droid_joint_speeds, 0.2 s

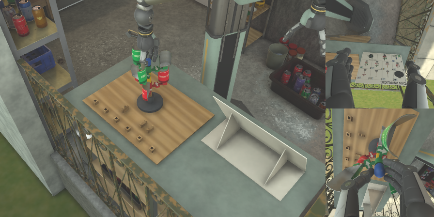R joints 112 24 97 124 65 11 -13, 163 -581 292, -3 4 -100, -70 71 5, 23, tips 0 -21 145, 23 16 147, 0 19 147, -23 16 146. L joints 128 2 -110 94 -69 37 23, 482 -48 448, 0 0 -100, 93 37 0, 126, tips 0 76 145, 23 -74 147, 0 -74 147, -23 -74 147. Torso joints 887. Camera 1229 -950 1232, -62 25 -75, 38 92 0

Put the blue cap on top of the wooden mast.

[-0.03, 0.02, 0.06, -0.02, -0.02, -0.04, 0.02, 0.94, 0.000, 0.000, 0.000, 0.000, 0.000, 0.000, 0.000, 0.000, 0.000, 0.000, 0.000, 0.000, 0.00, 0.00, 0.00, 0.00, 0.00, 0.00, 0.00, 0.00, 0.000, 0.000, 0.000, 0.000, 0.000, 0.000, 0.000, 0.000, 0.000, 0.000, 0.000, 0.000, 0.000]
